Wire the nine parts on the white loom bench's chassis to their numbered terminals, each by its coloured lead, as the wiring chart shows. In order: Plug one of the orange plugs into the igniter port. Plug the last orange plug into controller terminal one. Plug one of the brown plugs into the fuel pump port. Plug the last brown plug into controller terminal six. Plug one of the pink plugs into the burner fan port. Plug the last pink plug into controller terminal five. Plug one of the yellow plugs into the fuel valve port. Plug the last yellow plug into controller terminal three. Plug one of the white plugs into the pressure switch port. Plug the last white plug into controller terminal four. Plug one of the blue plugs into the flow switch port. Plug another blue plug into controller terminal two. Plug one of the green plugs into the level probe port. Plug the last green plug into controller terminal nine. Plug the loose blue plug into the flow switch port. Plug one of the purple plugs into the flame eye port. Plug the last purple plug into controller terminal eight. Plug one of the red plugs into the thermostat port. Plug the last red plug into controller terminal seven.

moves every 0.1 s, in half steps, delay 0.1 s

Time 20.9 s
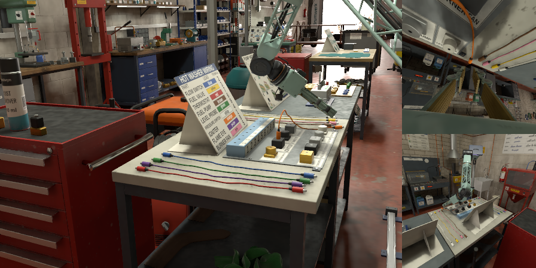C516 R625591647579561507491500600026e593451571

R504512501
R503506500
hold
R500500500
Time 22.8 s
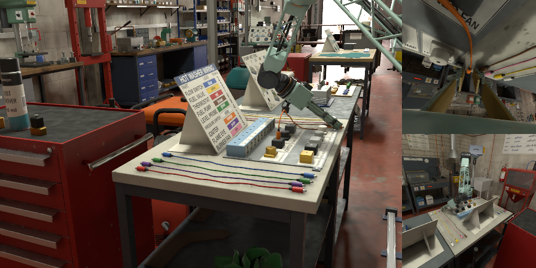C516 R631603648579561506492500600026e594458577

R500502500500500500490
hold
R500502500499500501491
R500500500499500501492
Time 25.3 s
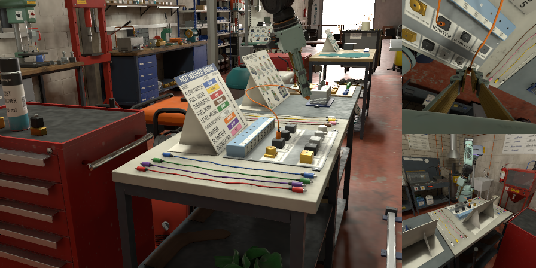C516 R589562618525597507501493600014e613412527

R417492443499504545500
R415496441499504545500
R415500441499504545500
R415502441499504545500
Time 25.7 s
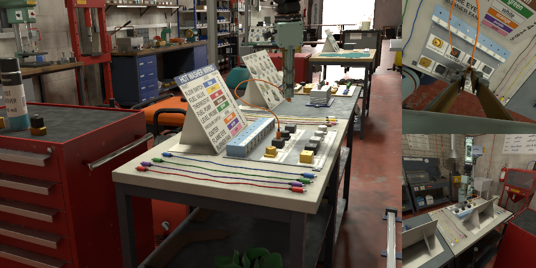C516 R572561606498600508506492600014e618406515

R415502441498504547500
R418504441499504545500
R426506448499502540500
R434508453499502537500
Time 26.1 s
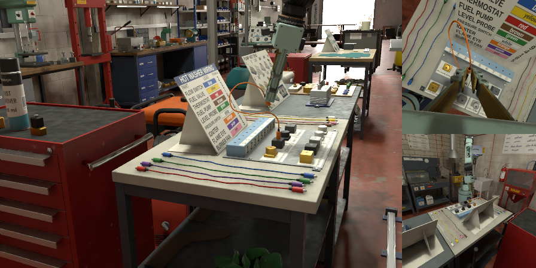C516 R555562594471595510511493599014e621403508

R442510460499502534500
R449512464499502531500
R450514465498502528500
R450518465500502524500
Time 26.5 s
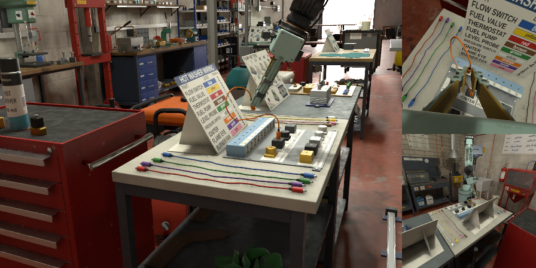C516 R543565585452587510514496599014e621403507

R450522465501502523500
R450534468501500520500
R455546469499500516500
R468556479499500510500
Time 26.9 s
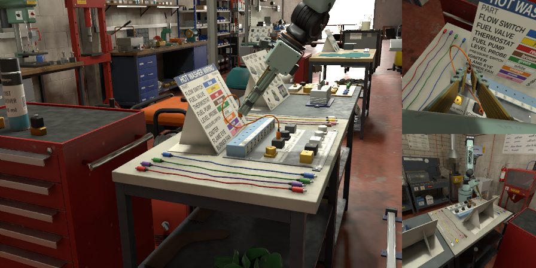C516 R534570579443581512515497599014e618404510

R485556489
R496552496499500504500
R497544500
R500530500
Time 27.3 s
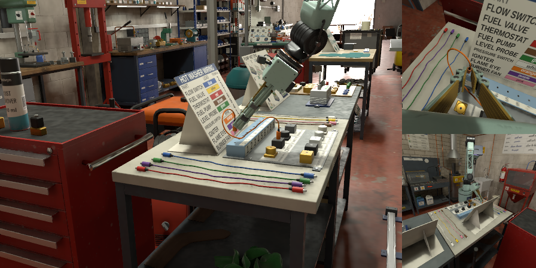C516 R531581577440579511515498599014e611409519

R501516499
R500506500
hold
hold
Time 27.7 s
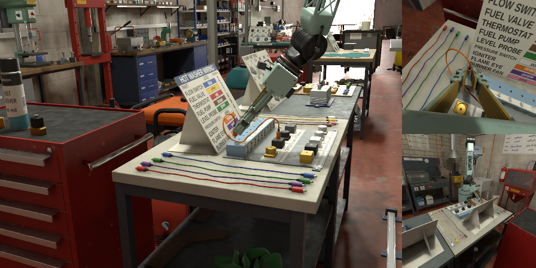C516 R531584577439579511516498599014e609411523

hold
hold
R500506500503500500500
R501514501504500498500
R501516501
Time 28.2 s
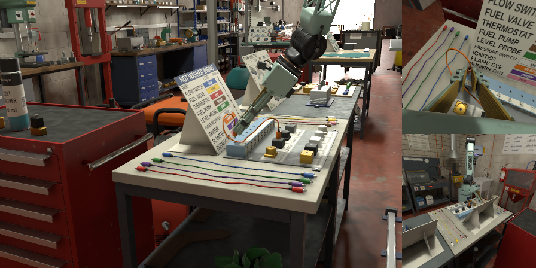C516 R531585577440579512515497599014e608412523

R500514500
R500512500
R500514500
R501514499
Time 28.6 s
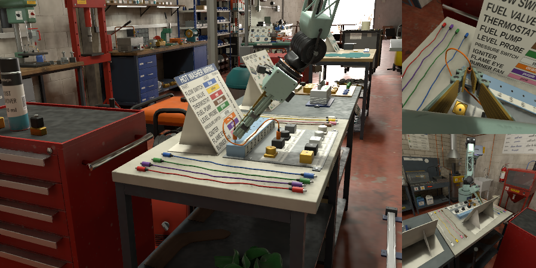C516 R531588577440579513515496599014e607413526

R500516500
R500518500
R500522500
hold
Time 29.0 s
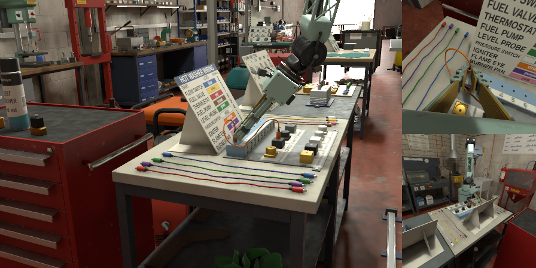C516 R531589577439578513515496599014e606414527

hold
hold
R500504500
R500498500
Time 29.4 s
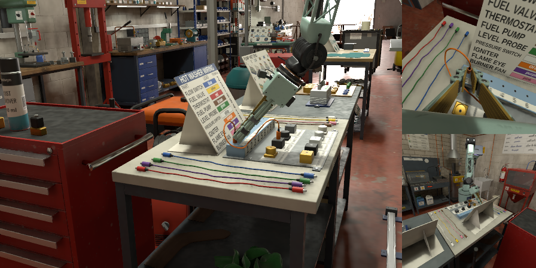C516 R531590577439578513515496599014e606415528

hold
hold
R500500500501500501512
hold
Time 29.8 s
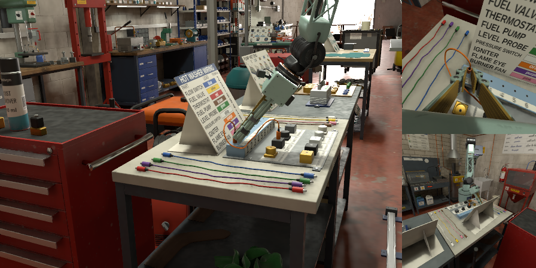C516 R531590577440579513516496599014e605415527

hold
R503496500
R517480496
R531460493
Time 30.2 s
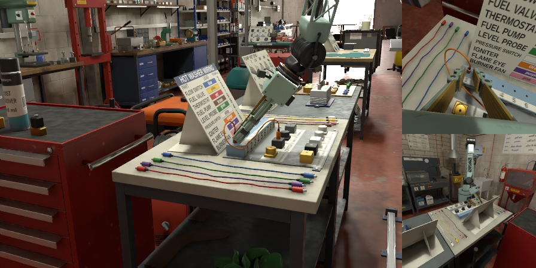C516 R531590577440579513515496599026e607414526

R543440491
R550432489
R557426488
R560424487
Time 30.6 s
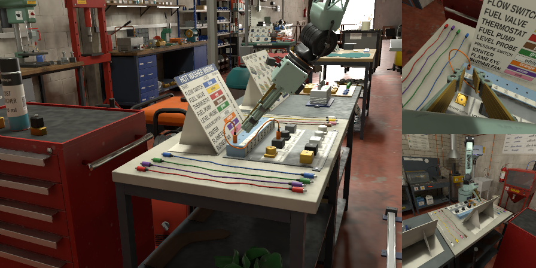C516 R541577575440579513516495599026e620405513

R560422487
R563418490
R565418506500502500500
R562422527499502501500
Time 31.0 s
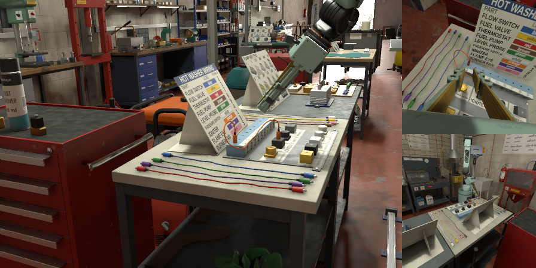C516 R554560573439578514516495599026e634398494

R552436559499502501500
R541452586497504503500
R530468603499506504500
R523478611502506504500
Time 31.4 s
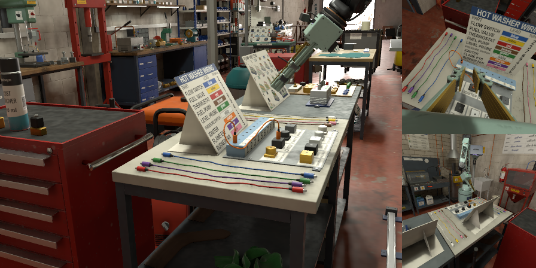C516 R564547586438577515519496598026e638398495

R515486614502506504500
R511490613503508506500
R509494614505508507500
R506496614505508507500
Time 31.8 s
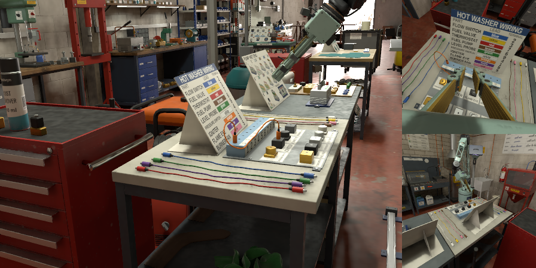C516 R567544606436575516521498598026e638401507

R504500617503508508500
R501500615503508508500
R499504613505510507500
R494510611505510507500
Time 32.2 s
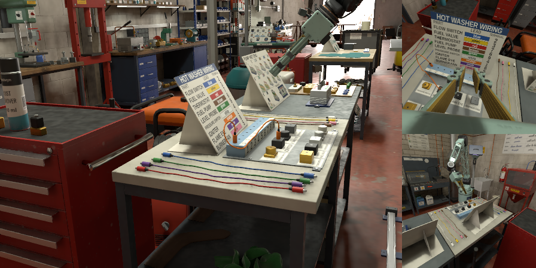C516 R569544633434572518525499597026e638409528

R491514611505510507500
R488520611506508508500
R482524606506508508500
R478530601506510508500
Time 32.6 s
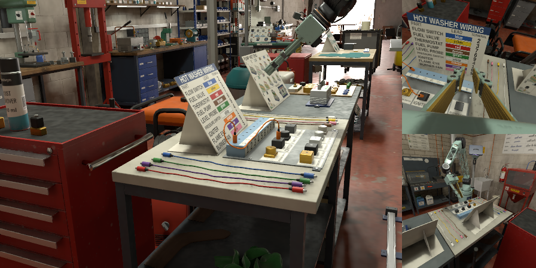C516 R567547655432570521529499596026e636419545

R472534593505510507500
R467538589505510507500
R464544581505508507500
R461546573507508507500
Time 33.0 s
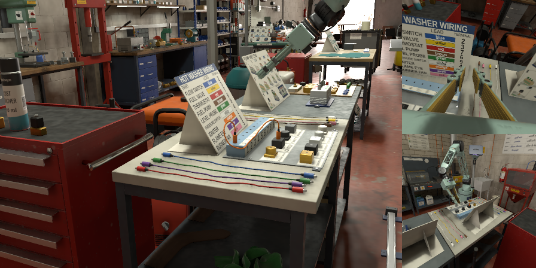C516 R561554674430568524533500594026e633430561

R458548564507508507500
R456550554505508507500
R457552547503508506500
R457550542503508506500
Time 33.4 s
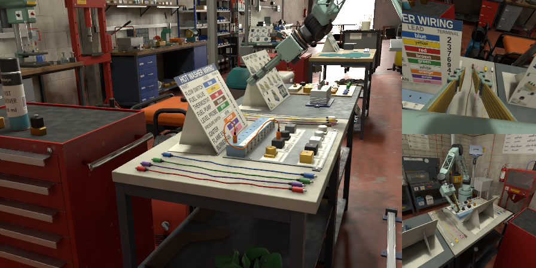C516 R552565687429565527536501593026e628440572

R455548535
R456548530504506504500
R459550524
R461546522503504503500
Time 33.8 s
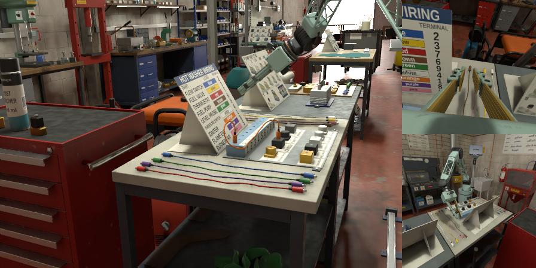C516 R544574693428563529539501592026e624447577

R461544519
R461544516
R461544516
R463544517
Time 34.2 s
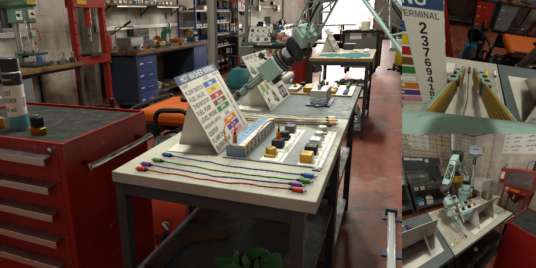C516 R535584698428563531540501592026e617457584

R465540514501502501500
R469534513
R478526509
R485518508
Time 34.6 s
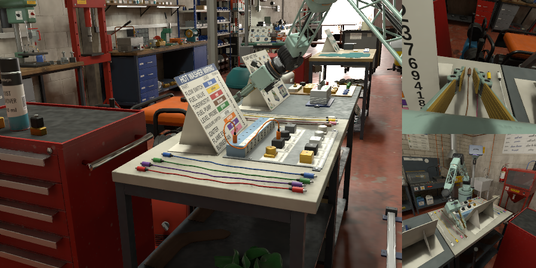C516 R529591701428562531540501592026e613462588

R492510503
R493506502
R497502500
hold
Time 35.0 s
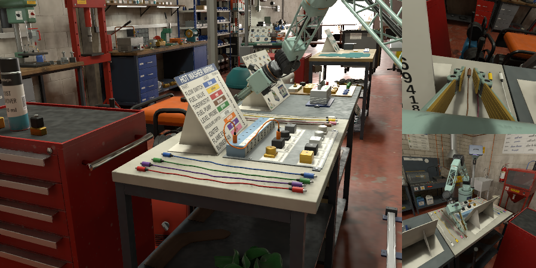C516 R527594702428562531540500592026e612465589

hold
hold
R494508503
R488518508
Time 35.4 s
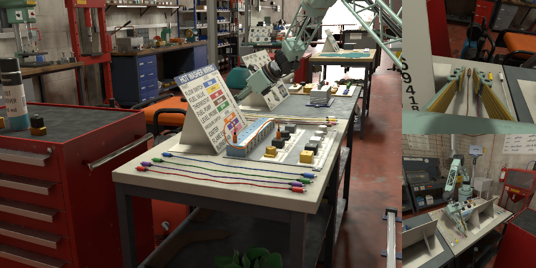C516 R526595702428562532540500591026e611465589

R483530509
R482532508
R486530506
R489524506
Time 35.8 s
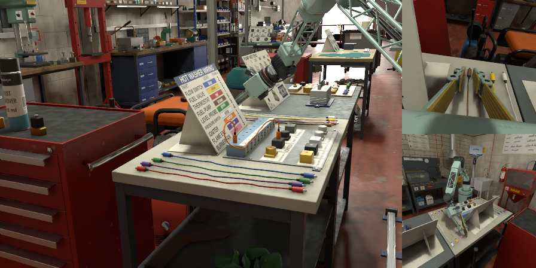C516 R523601703428562531540501592026e609471592

R496512504
R499508501
hold
hold
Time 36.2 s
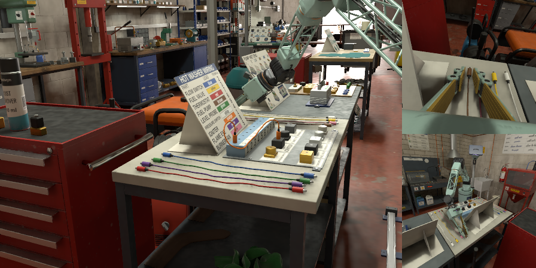C516 R522603704428562532540500591026e608472593

hold
R500502500500500500474
hold
hold
hold
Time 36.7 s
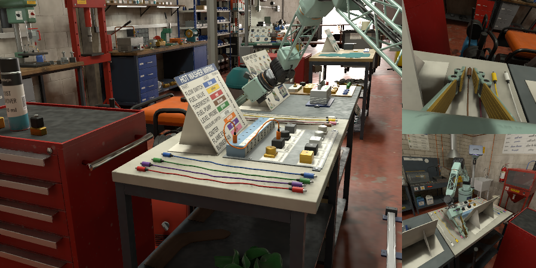C516 R522603704428561532540500591014e608472593

hold
hold
hold
hold
R500478500
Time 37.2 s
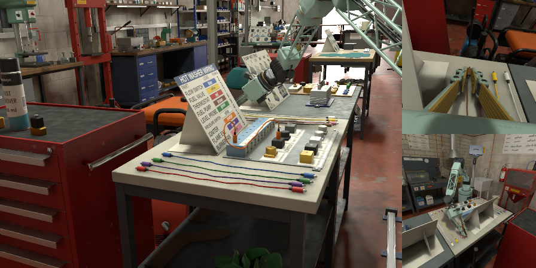C516 R522603704428562532540500591014e608472593

R501452501
R508426500500500497500
R514414499497498494500
R522408496494498489500
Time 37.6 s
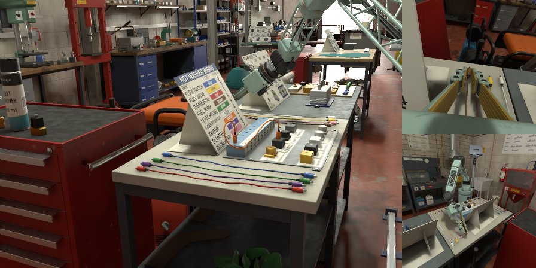C516 R524590704429562532541500591014e610464588

R528406493491498483500
R533416484491500478500
R539428478489500474500
R548442463486500468500
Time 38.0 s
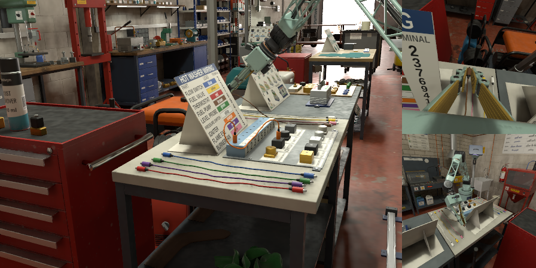C516 R531572701438573527540500592014e612452579

R560452446484500464500
R568464432483500463500
R569474425481500461500
R566484422480500460500
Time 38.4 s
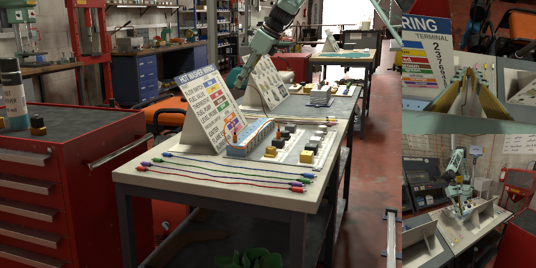C516 R544564688456588520541500591014e613441569

R564488418481498458500
R566492416480498457500
R566494416478500458500
R566496416480500460500
